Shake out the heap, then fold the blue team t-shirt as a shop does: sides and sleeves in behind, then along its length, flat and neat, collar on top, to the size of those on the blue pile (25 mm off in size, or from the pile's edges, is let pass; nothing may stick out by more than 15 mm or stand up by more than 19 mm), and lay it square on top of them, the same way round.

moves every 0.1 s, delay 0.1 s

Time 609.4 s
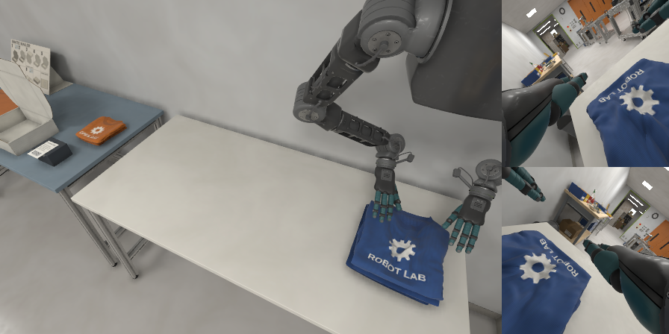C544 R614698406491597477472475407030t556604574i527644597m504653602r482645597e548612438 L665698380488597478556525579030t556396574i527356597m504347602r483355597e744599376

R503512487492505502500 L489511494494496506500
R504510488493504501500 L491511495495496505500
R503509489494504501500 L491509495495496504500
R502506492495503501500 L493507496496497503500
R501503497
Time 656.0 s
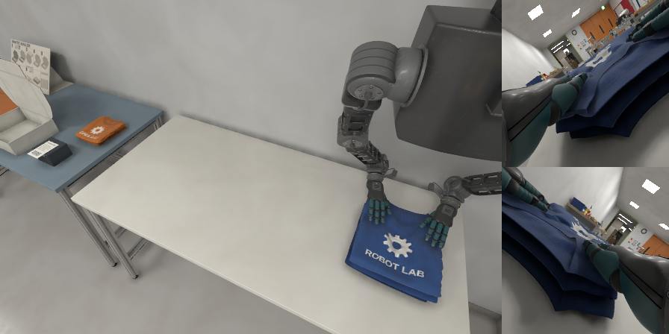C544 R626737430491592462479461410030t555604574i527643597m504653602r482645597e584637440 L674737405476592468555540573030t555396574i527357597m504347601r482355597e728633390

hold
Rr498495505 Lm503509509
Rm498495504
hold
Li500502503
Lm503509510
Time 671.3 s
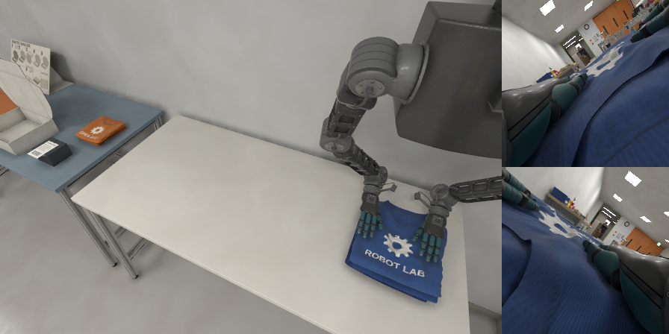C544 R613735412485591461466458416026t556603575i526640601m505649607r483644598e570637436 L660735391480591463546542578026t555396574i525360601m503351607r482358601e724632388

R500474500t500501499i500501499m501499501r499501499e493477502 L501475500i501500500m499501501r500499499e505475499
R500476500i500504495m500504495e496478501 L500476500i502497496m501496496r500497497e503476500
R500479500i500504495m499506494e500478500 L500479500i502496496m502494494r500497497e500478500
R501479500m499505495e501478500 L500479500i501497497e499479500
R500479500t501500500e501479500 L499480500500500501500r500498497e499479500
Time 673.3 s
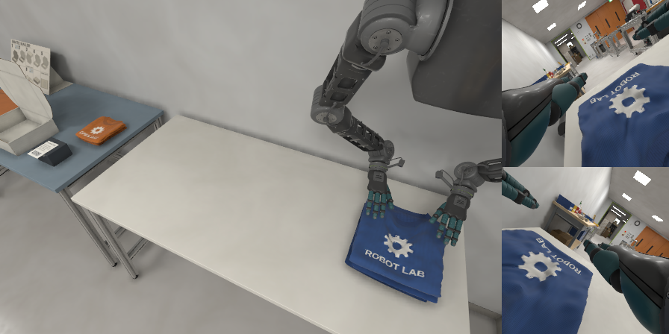C544 R613705414493593465471464411029t555604574i527643597m505653602r482645597e556612439 L664705391477593473552535578029t555396574i527357597m504347602r483358601e736604382

R498475505503493496500 L509475499505507501500
R498474505503492495500 L509473498506508501500
R498472505502492495500 L509472497506508501500
R498471505502492495500 L509471498505508501500
R498472506503492495500 L510471499505508501500
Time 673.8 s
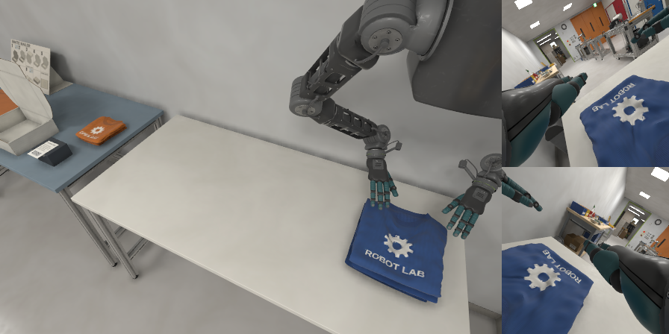C544 R613690417506595470482472406029t555604574i527643597m505653602r482645597e538605441 L668690391473595486562528573029t555396574i527357597m504347602r483358601e750592372

R497472506503492495500 L510472499506509501500
R498472505503492494500 L509472498506508501500
R498473505503492494500 L509473498506508500500
R498475505503492495500 L509475499505508500500
R498476505502493496500e479488495 L508476499505507501500
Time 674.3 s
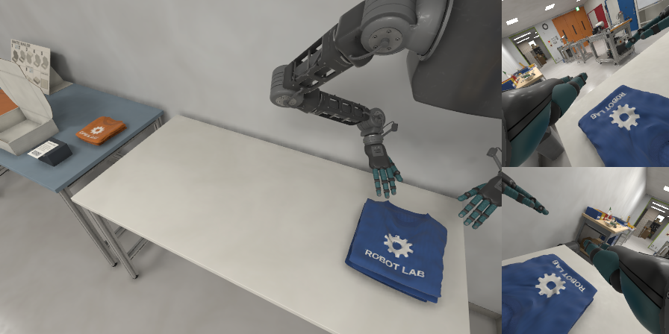C544 R612676420519596478494479402029t555604574i527643597m505653602r482645597e524597440 L674676391472596501573521565029t555396574i527357597m504347602r483358601e759578361

R498479504502494496500 L507478499505506501500
R499481503502495496500 L507480498504505501500
R499483503502495497500 L506483499503505500500
R499486503501496498500 L504486500503504500500
R499492501501498498500 L502492499
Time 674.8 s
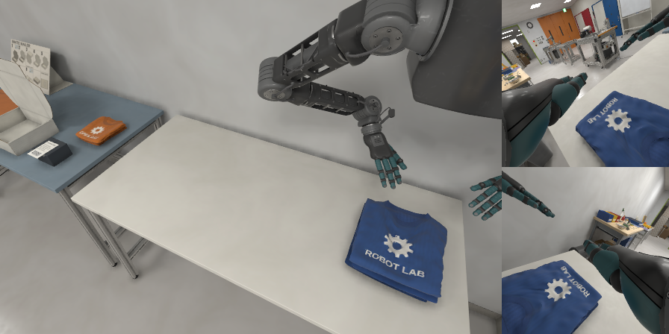C544 R612667422526595484501483401029t555604574i527643597m505653602r482645597e517592439 L677666391472595510578517560029t555396574i527357597m504347602r483358601e763569354

R500497501
R500500500500500500500
hold
hold
hold
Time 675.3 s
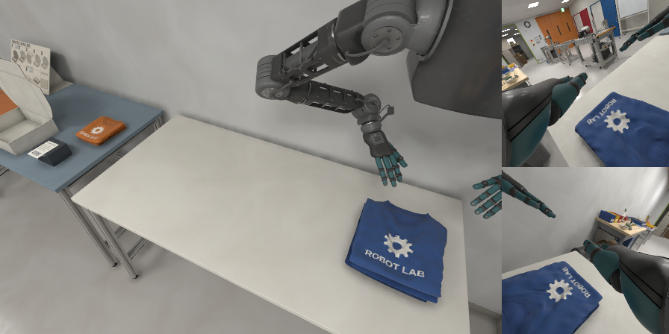C544 R612665422527595485502483401029t555604574i527643597m505653602r482645597e515591438 L677665391471595511579517559029t555396574i527357597m504347602r483358601e763566353

hold
hold
hold
hold
hold
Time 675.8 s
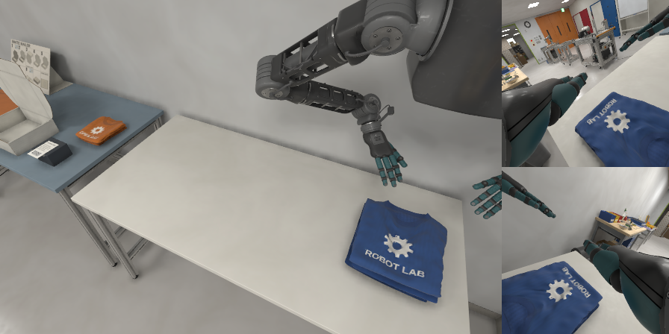C544 R612665422527595485502483401029t555604574i527643597m505653602r482645597e515591438 L677665391471595511579517560029t555396574i527357597m504347602r483358601e763566353

done
